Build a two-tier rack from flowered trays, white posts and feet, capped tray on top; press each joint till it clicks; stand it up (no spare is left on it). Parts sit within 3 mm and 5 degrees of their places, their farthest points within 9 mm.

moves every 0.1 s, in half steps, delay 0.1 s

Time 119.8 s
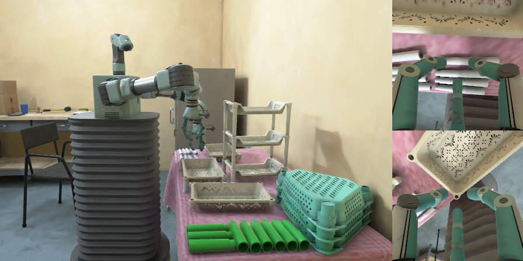C510 R498570582500600500407500463036t500474646i522513646m478513646e488499514 L506603650500600500565500424040t500528647i524486647m476486646e484524714

L497550501
L499540502500500500500
L497530501
L500518500
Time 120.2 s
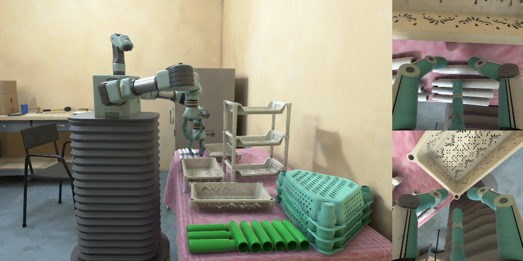C510 R499570582500600500407500463036t500474646i522513646m478513646e488499514 L506610650500600500565500424040t500528647i524486647m476486646e483529713

L500514500
L503510499
L502508501
L502504501
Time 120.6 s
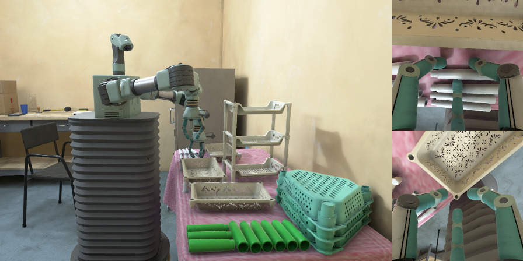C510 R498570582500600500407500463036t500474646i522513646m478513646e488499514 L507613650500600500565500424040t500528647i524486647m476486646e483531713

hold
hold
hold
Lm507504502
Lm510506498
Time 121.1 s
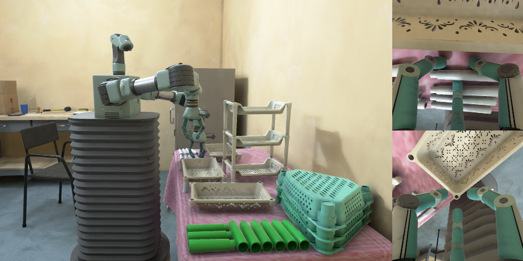C510 R498570582500600500407500463036t500474646i522513646m478513646e488499514 L507613651500600500565500424040t500528647i524486647m476486647e483531713

Lm511507497
Lm513508495
Lm511507496
Lm511506496
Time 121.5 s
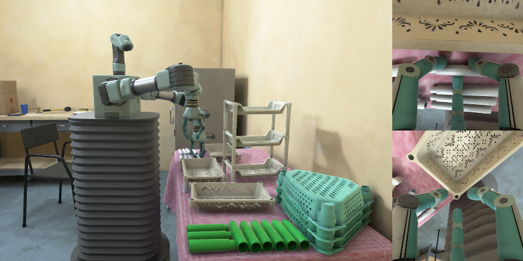C510 R498570582500600500407500463036t500474646i522513646m478513646e488499514 L507613651500600500565500424031t500529647i526487647m488493645e483531713

Lm512507495
hold
L498498499i497498500m510506495
hold
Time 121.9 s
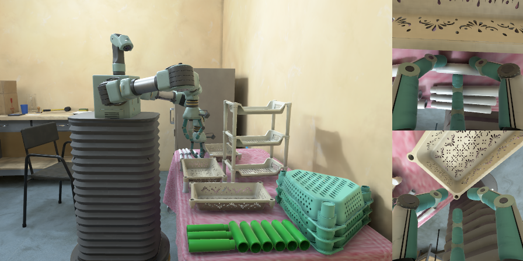C510 R498570582500600500407500463036t500474646i522513646m478513646e488499514 L507613651500600500565500424031t500529647i527488647m490494645e483531713

Lt500498499
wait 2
R505498498522500509500 L498478499
R512500499547500519500 L497460496498500499500
R518502496566500524500 L492448476488498496500
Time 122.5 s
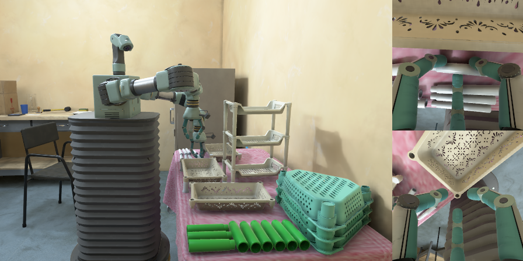C510 R500570583494599515407500463036t500474646i522513646m478513646e486503508 L507610650500600499565499424031t500529647i527488647m490494645e484530713

R521504495572500527500 L484450452477494493500
R520504496572500525500 L477456426463490488500
R520506501570502526500 L471460410454488484500
R513512509559502520500 L469462400448488483500
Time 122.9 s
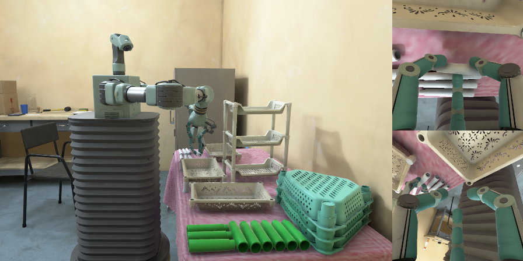C510 R502571583481585550407501463036t500474646i522513646m478513646e476519494 L504603639506598482567483428031t500529647i527488647m490494645e481531716

R505516512546502516500 L467464396447488485500
R499512511529500510500 L468464395445488486500
L468464395445488486500
L468464395445490486500
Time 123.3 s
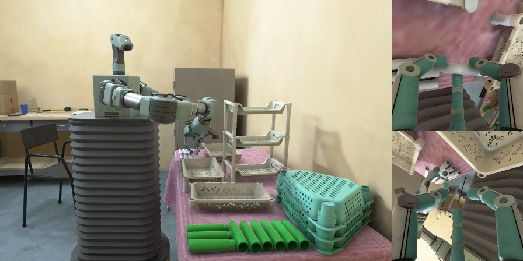C510 R503573585475570566407502463036t500474646i522513646m478513646e473528492 L499596618518585451569453445031t500529647i527488647m490494645e477542717

L468466399448490488500e479580480
L478474428462494492500e483558485
Le490530493
hold
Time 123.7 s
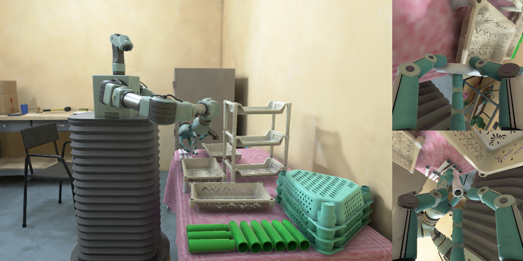C510 R503573585475570567407502463036t500474646i522513646m478513646e473528492 L496592606524573435569441458031t500529647i527488647m490494645e475553714

hold
L497498501
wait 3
R496496503 L497500501
hold
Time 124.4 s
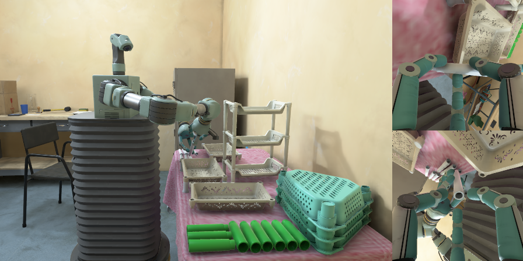C510 R503573585475571566407502463036t500474646i522513646m478513646e473528492 L496592606524572435569440459031t500529647i527488647m490494645e474553714

hold
R498498504 L497498501
hold
hold
R497498501
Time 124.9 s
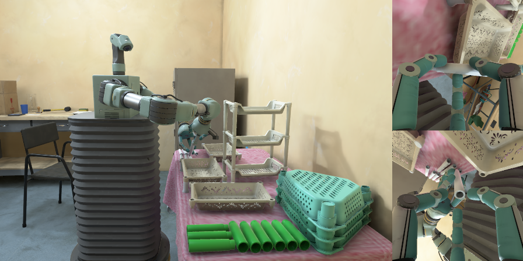C510 R503573586475571566407502463036t500474646i522513646m478513646e473528492 L496592606524572435569440459031t500529647i527488647m490494645e474553714

R492502503499502497500
R484512510500508491500
R479522519501510489500
R480532530500508491500
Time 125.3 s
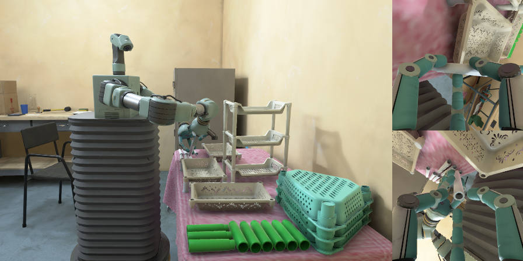C510 R502575587480571567406505466036t500474646i522513646m478513646e471529491 L496592606524572435569440459031t500529647i527488647m490494645e474553714

R483538538
R485544544
R488536538
hold
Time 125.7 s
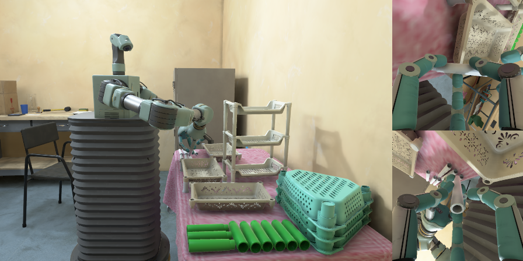C510 R499582594482572567406507468036t500474646i522513646m478513646e473534494 L496593606524572435569440459031t500529647i527488647m490494645e474553714

R496506509
hold
hold
hold
hold
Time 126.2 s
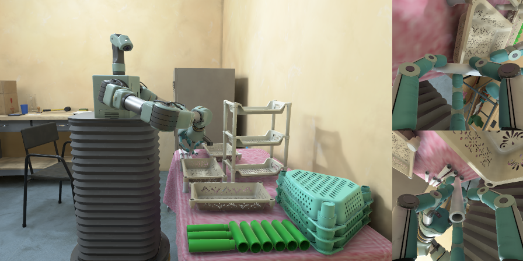C510 R499583595482572567406507468036t500474646i522513646m478513646e474534495 L496592606524572435569440459031t500529647i527488647m490494645e474553714

hold
hold
R500498500
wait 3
R496498503t500503500i497498500m503498500
Rt500504500i496498500m504498500
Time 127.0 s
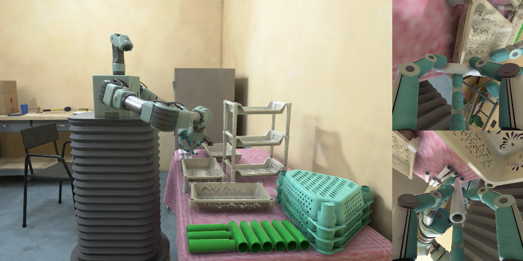C510 R499583594482572567406507468035t500475646i522513646m478512646e474534495 L496592606524572435569440459031t500529647i527488647m490494645e474553714

hold
Rt500504500i496498500m504498500
Rt500504500i496498500m504498500
Ri496498500m504498500
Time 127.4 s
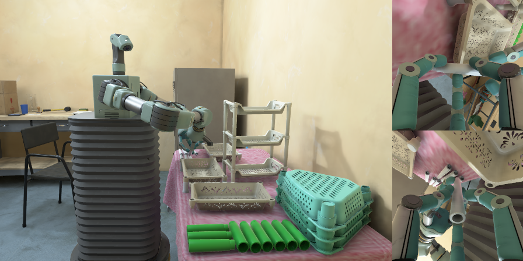C510 R499583595482572567406507468023t500481646i517510646m483510646e474534495 L496592606524572435569440459031t500529647i527488647m490494645e474553714

Rt500504500i496498500m504498500
Rt500504500i496497500m504498500
Ri496497500m504498500
Rt500499500i500499500m501500500
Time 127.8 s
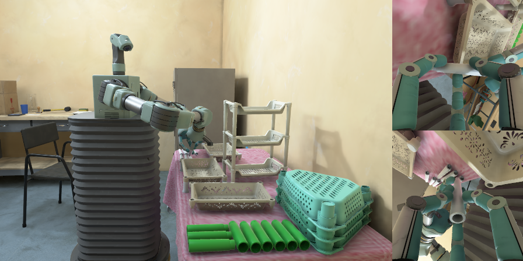C510 R499583595482572567406507468017t500483647i514508647m486508647e474534495 L496593606524572435569440459031t500529647i527488647m490494645e474553714

Rt500513493i483490489m517490489
Rt500526483i468482473m532481473
Rt500535475i460477459m540477459 Lt500499500i498499500m505503498
Rt500533476i461478461m539478461 L496496503t500499500i501500500m500499500
Lt500501500i502499500m499499500
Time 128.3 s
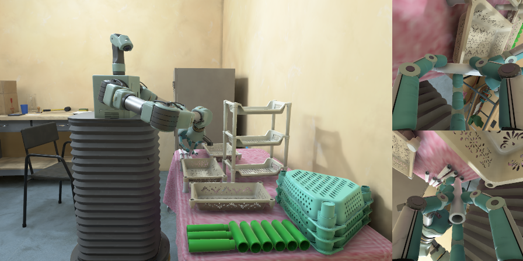C510 R499583595482572567406507468012t500486645i512507645m488507645e474534495 L496592606524572435569440459032t500530647i527488647m489494646e474553714

Ri462477461 Lt500502500i503498500m499498500
Li502498500
hold
Li499500500
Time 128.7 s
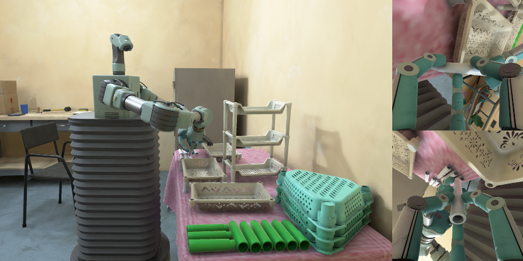C510 R499583595482572567406507468012t500486645i512508645m489507645e474534495 L495592606524572435569440459036t500532647i529487647m488492646e474553714

Li498501500
L496488509
L490474524
R498492495 L487470549510502503500
R501482485 L485482575529508510500t500498500i498499500m491495501
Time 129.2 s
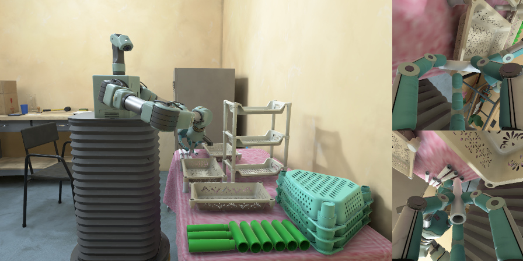C510 R499583594482572567406507468012t500486645i512508645m489507645e474534495 L495589610523573436569441458035t500532647i528488647m488492646e473550717

R499468462494500499500 L486502596547514517500t500496500i497499500m489494501
R497456434484500496500 L489518611561518526500m490495501
R492448409475500492500 L489526620568520529500m494497500
R490442394470500492500 L489528624571522533500e534408486
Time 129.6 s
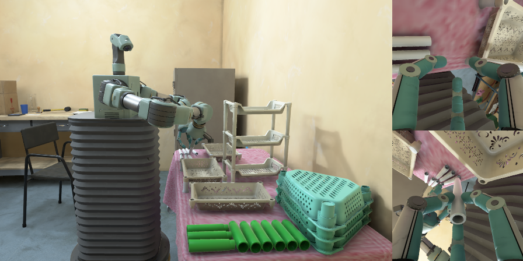C510 R499576583485578560406506467012t500486645i512508645m489507645e470528489 L492593631506593465569471434039t500528647i525487647m477487647e476535721

R494444387467500490500 L489532615566522533500
R503450386466500492500 L490538600556518530500i499499499
R519464386464500491500e472438475 L493534572540512522500m499500500e519480480
R537478386466500492500 L496522540522508513500e515486483
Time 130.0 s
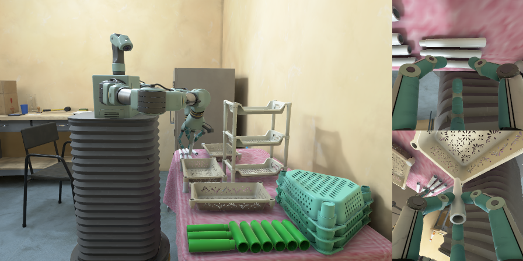C510 R500569562489589544406505467012t500486645i512508645m489507645e463516482 L490599648488599495564504424039t500528647i524486646m476486646e481526718

R549488388466500492500 L498508517e509496487
R557494390466500492500 Le505496494
R569492398464500491500
R581494409464500491500
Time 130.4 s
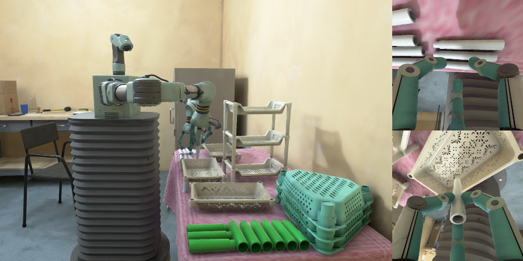C510 R509569545493596528406503466012t500486645i512508645m489507645e461510481 L490600649486599497563507423040t500528647i524486646m476486646e482525717

R593494421464500491500
R604494431464500491500
R597500444467500490500
R578512456473498491500
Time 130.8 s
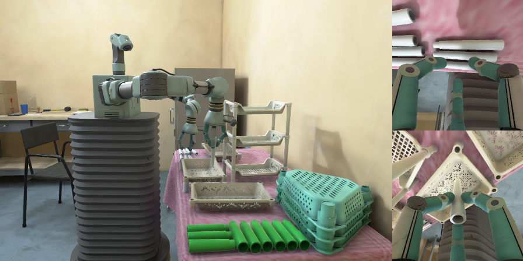C510 R526568532497600508406500466012t500486645i512508645m489507645e469505488 L491600649486599497563507423040t500528647i524486646m476486646e482525717

R550518471483498494500
R525512486
R509504496496500498500
hold
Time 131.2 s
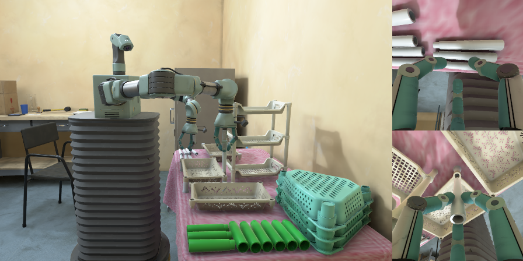C510 R533571527500600501406500465012t500486645i512508645m489507645e472505491 L491600649486599497563507423040t500528647i524486646m476486646e482525717

Ri462476461m537477462 L497498501
hold
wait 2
R498508504498500499500 L497526501500498500500
R497518505496500498500 L497550501
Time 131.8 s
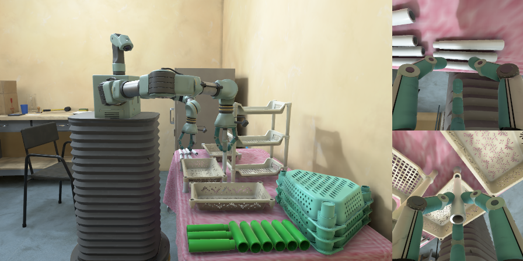C510 R533571528500600500406500465012t500486645i512507645m488507645e473505492 L490601649487599497563506423040t500528647i524486646m476486646e482525717

R497522505 L497558501502498501500
R498518504 L499544502
R499512502 L499524502
R497508501 L501512503
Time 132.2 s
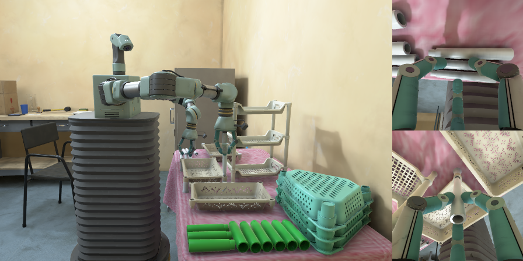C510 R533575528500600499406500465012t500486645i512507645m488507645e473507492 L491609649486599498564507424038t500526646i524486646m476486646e482530715

R497508501 L509506504
R497508501 L519504507500500500500t500503501
R499512502 L527504509t500504501
R499514502 L530506508t500505501
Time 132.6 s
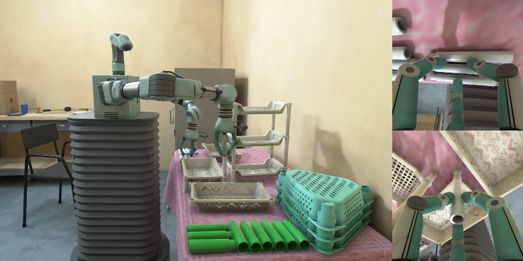C510 R533576528501600499406500465012t500486645i512507645m489507645e473507492 L494609650487599497564506424038t500526646i524486646m476486646e482530715

R497514501 L528506507
L524504505
L514498503t500504502
L509490500501500498500
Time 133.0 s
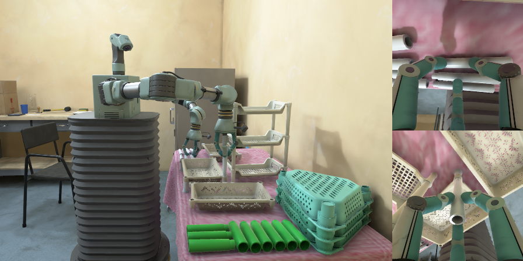C510 R534577528501600499406500465012t500486644i512507645m489507645e474508492 L498610650486599497564507424041t500530647i524486646m476486646e482530715

L509484500503500490500t500499500
R496508498 L513484502504500482500
L514490503504500478500t500497499
L512496504504500479500
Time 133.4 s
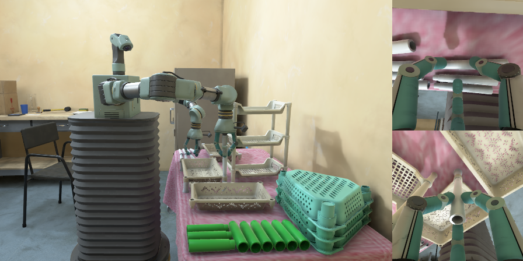C510 R534577528501600499406500465012t500486644i512507645m489507645e473508492 L500608651494600499565503424040t500529647i524486646m476486646e482528715

L508498502t500499500
L504498502501500494500
hold
hold
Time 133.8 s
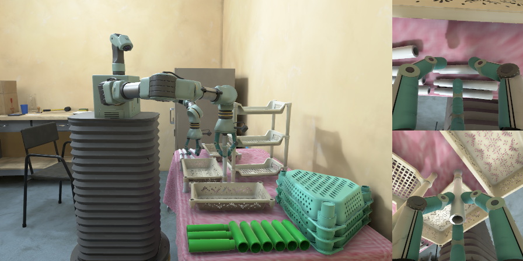C510 R534577528501600499406500465012t500486644i512507645m489507645e473508492 L501608651500600500565500424040t500528647i524486646m476486646e482528715

hold
R496514500 L496504498500496500500
R496520500 L493508496500494500500
R496526500 L493516496
R496530498 L496518496
R496534498 L499518497
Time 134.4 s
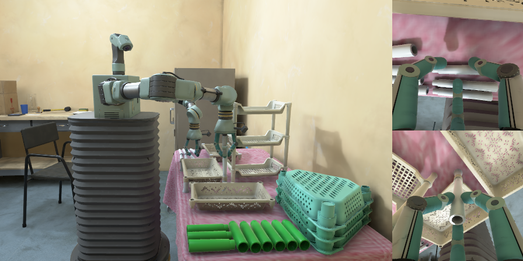C510 R534578528501600499406501465012t500486644i512507645m489507645e474509492 L501610651500600500566500425040t500528647i524486646m476486646e482530715

R496534498 L503514499
R494532499 L502510501
Ri462477462 L504510502
hold
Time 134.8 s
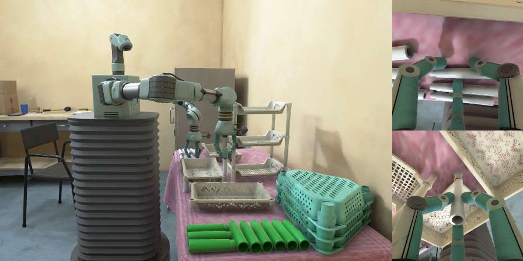C510 R534579528502600499406502465011t500487644i512508645m489507644e474509492 L501613651500600500567500425040t500528647i524486646m476486646e482532714

hold
L501500498
hold
hold
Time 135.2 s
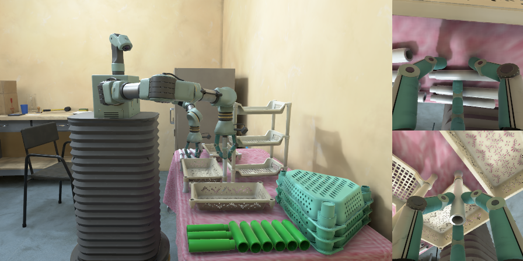C510 R534579528502600499406501465011t500487644i512508644m489507644e474509492 L501613651500600500567500425040t500528647i524486646m476486646e482532714

hold
hold
L503498499
hold
hold
L501498498
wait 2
Lm507504502
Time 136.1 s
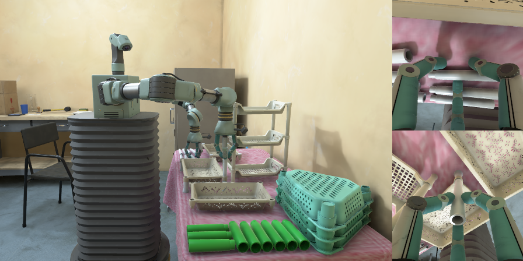C510 R534579528502600499406501465011t500487644i512508644m489507644e474509492 L501613651500600500567500425040t500528647i524486646m476486646e482532714

Lm511506498
Lm512507497
Lm513508495
Lm512507495
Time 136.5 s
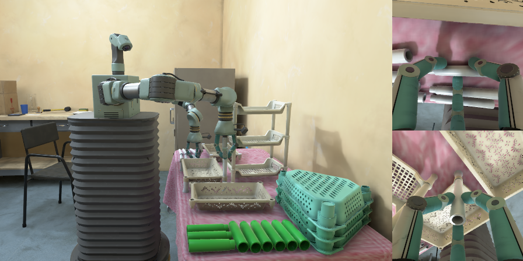C510 R534579528502600499406501465011t500487644i512508644m489507644e474509492 L501613651500600500567500425032t500528647i525486646m487493645e482532714

Lm512507495
Lm513507493
Lm514508492
Li497498500
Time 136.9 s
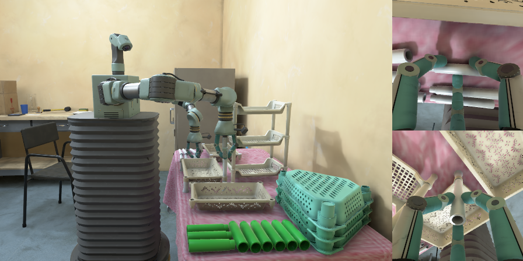C510 R534579528502600499406501465011t500487644i512508644m489507644e474509492 L501613651500600500567500425031t500529647i527488647m490494644e482532714

Lt500498499m512507492
Li495497499m511507493
hold
hold
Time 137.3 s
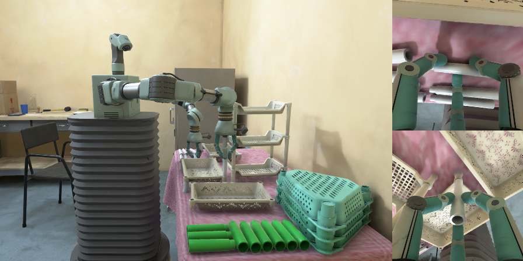C510 R534579528502600499406501465011t500487644i512508644m489507644e474509492 L501613651500600500567500425031t500530647i528489647m491494644e482532714

R496514500499500502500t500517491i477486485m522487485 L501476498
R497498501500500500500t500501500i499500500m501500500 L502454492
R497496501t500499500i501500500m499500500 L505434471487502500500
Rt500497500i501501500m498501500 L506428447473506500500
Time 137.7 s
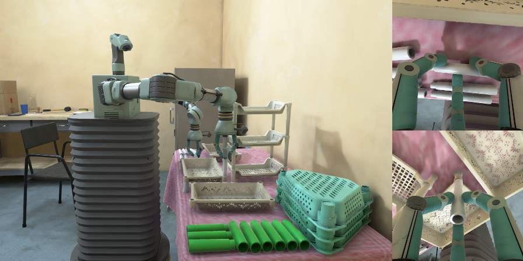C510 R534579528502600499406501465016t500485645i514509646m487509645e474509492 L502606648500600496566497425031t500530647i528489646m491494644e483529715

R495498502t500497499i502501499m498501499 L509424424458510499500
Rt500492500i506503500m493503500 L510422409450514497500
Rt500491501i508504500m492504501 L513422402446514496500
R497492501t500493502i507503501m493503502 L512422399445514495500
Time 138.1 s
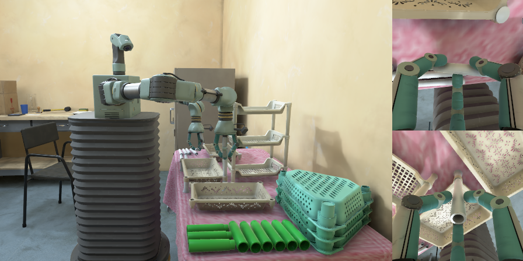C510 R534578528502600499406501465031t500476645i520512645m481512645e473509492 L504593632500595469560475424031t500530647i528489646m491494644e481529716

R499472502i504501501 L515420398445512493500
R499446502 L513422397445512493500
R497426501 L513422397445512493500
R497416501m499500500 L512426403448510492500
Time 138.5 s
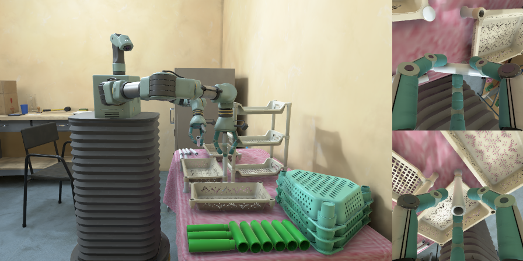C510 R534572528502600499406501465035t500475646i523513646m479513646e473505492 L507581615500583444554453430031t500530647i528489646m491494644e482534714

R496412503 L509446433463506493500
R491412504500502500500 L504470466
R468428515509506500500 L499490488492502498500
R439450528521510502500
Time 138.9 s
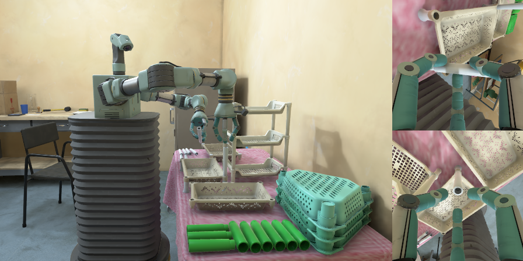C510 R533558529502600500406502466036t500475646i523513646m478513646e471498492 L508575606500573431551441438031t500530647i528489646m491494644e482537712

R412474541532514503500 L497498501
R398488552538516504500
R400494566542516505500e446538451
R408494582544518506500e456536462
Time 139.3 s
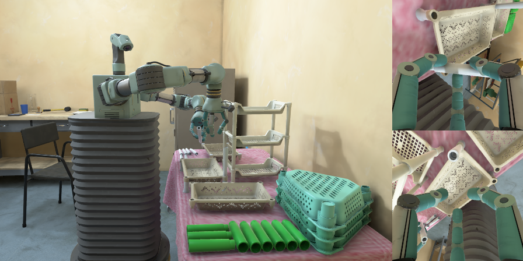C510 R517555538502598520403507476036t500475646i523513646m478513646e461502482 L508574606500572431550440438031t500530647i528489646m491494644e482538712

R425494597546518507500
R438496607545518509500
R455496614544516511500
R471496617544516511500
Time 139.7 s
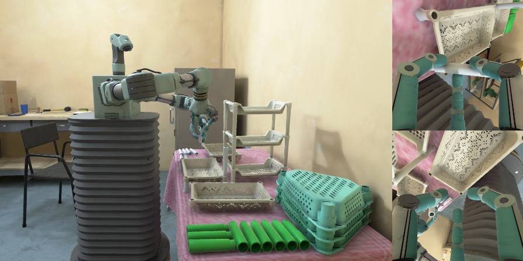C510 R505554558501588547401507489036t500475646i523513646m478513646e457508479 L508574606500572431550440438031t500530647i528489646m491494644e482538712

R490496623544516511500
R506498622543514512500
R513506614537512512500
R513512596529508510500
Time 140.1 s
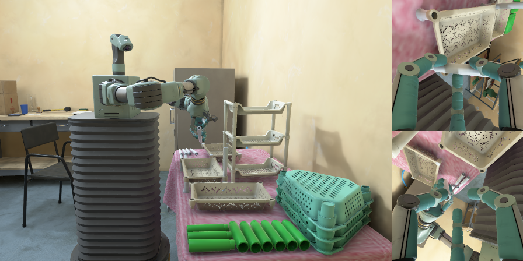C510 R506554578500575566400501498036t500475646i523513646m478513646e464516483 L508575606500572431550440438031t500530647i528489646m491494644e482538712

R506512563518506504500
hold
R497500510
hold
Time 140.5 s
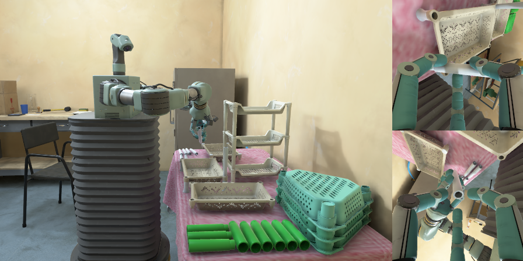C510 R507555584500571570400500500036t500475646i523513646m478513646e467519486 L508575606500572431550440438031t500530647i528489646m491494644e482538712

R497498501
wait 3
L496498503
L495498502
hold
hold
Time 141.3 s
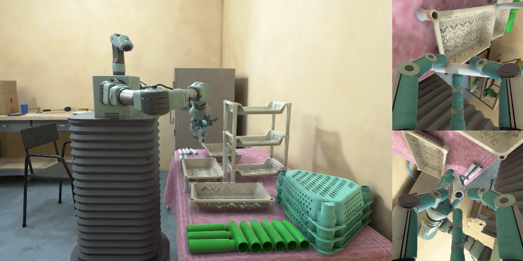C510 R507555584500571570400500500036t500475646i523513646m478513646e467520486 L508575606500572431550440438031t500530647i528489646m491494644e482538712

hold
R493506510501506494500
R488514519502512487500
R487528531502512487500e505508507
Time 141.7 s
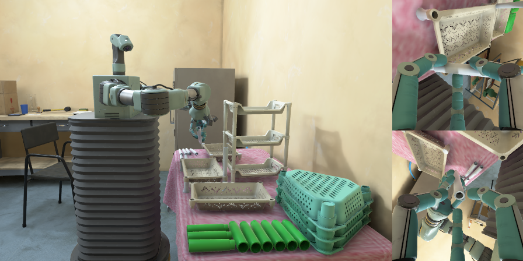C510 R507557586506571571400504504036t500475646i523513646m478513646e466520485 L508575606500572431550440438031t500530647i528489646m491494644e482538712

R493536541
R499542547
R504542547
R503530535
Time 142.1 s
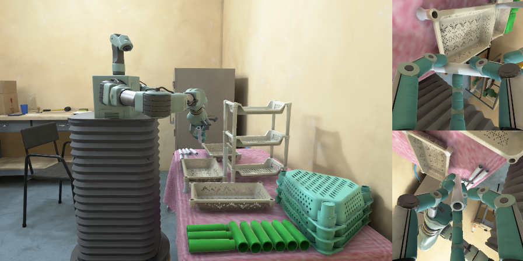C510 R507564594508570571400506506036t500475646i523513646m478513646e470523488 L508575606500572431550440438031t500530647i528489646m491494644e482538712

hold
hold
hold
hold
